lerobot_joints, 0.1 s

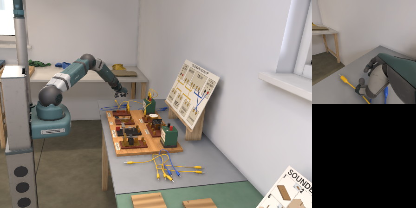R joints -44 61 67 4 44, 595 571 59, -8 51 -86, 98 18 2, 12, tips 18 28 106, 17 66 108, 6 43 74. Torso joints 649. Base. Camera 0 -1443 755, 39 86 -33, 92 -39 7
{"j1.pos": -44.3, "j2.pos": 60.8, "j3.pos": 66.9, "j4.pos": 4.4, "j5.pos": 44.1, "grip.pos": 12, "thumb_x.pos": 17.7, "thumb_y.pos": 28.0, "thumb_z.pos": 106.4, "index_x.pos": 17.3, "index_y.pos": 66.2, "index_z.pos": 107.9, "middle_x.pos": 6.4, "middle_y.pos": 43.2, "middle_z.pos": 74.2, "t1.pos": 649.0, "forward.pos": 0.0, "left.pos": 0.0, "turn_left.pos": 0.0}

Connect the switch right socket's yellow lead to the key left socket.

{"j1.pos": -44.6, "j2.pos": 62.2, "j3.pos": 65.6, "j4.pos": 4.1, "j5.pos": 44.4, "grip.pos": 12, "thumb_x.pos": 17.7, "thumb_y.pos": 27.9, "thumb_z.pos": 106.4, "index_x.pos": 17.0, "index_y.pos": 65.9, "index_z.pos": 107.7, "middle_x.pos": 5.7, "middle_y.pos": 43.2, "middle_z.pos": 73.8, "t1.pos": 649.0, "forward.pos": 0.1, "left.pos": 0.0, "turn_left.pos": 0.0}
